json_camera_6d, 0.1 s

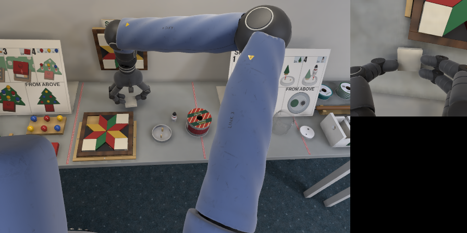R -191 -73 1055, -8 59 80, -98 11 -17, 41, tips 0 -31 159, 15 32 160, -15 32 160. Base. Camera 859, 7 -59 -80
{"arm": {"position": [-0.191, -0.073, 1.055], "rotation": [0.188, 0.801, -0.569, -0.979, 0.108, -0.172], "gripper": 0.041, "thumb": [0.000, -0.031, 0.159], "index": [0.015, 0.032, 0.160], "middle": [-0.015, 0.032, 0.160]}, "base": [0.000, 0.000, 0.000]}

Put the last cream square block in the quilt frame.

{"arm": {"position": [-0.212, -0.076, 1.026], "rotation": [0.166, 0.802, -0.573, -0.983, 0.090, -0.160], "gripper": 0.026, "thumb": [0.000, -0.026, 0.156], "index": [0.015, 0.027, 0.159], "middle": [-0.015, 0.028, 0.159]}, "base": [0.000, 0.000, 0.000]}
